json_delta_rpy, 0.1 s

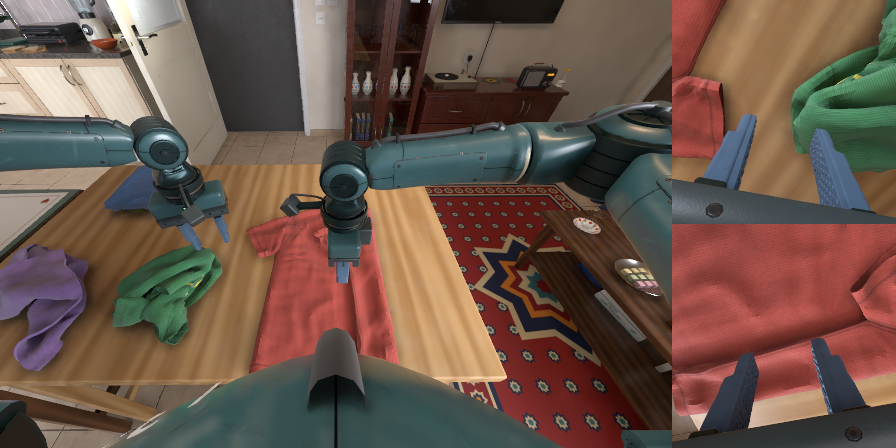R 386 -11 894, 1 0 -100, 100 1 1, 44. L 443 253 904, 1 0 -100, -36 93 0, 45. Base. Head 0 45. Camera 110 0 1281, 71 0 -71, 0 -100 0

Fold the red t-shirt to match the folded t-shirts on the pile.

{"right": {"position": {"x": -6.4, "y": 1.5, "z": -0.5}, "rotation": {"roll": 0.3, "pitch": 0.0, "yaw": 3.0}}, "left": {"position": {"x": 3.6, "y": -1.1, "z": -0.8}}}
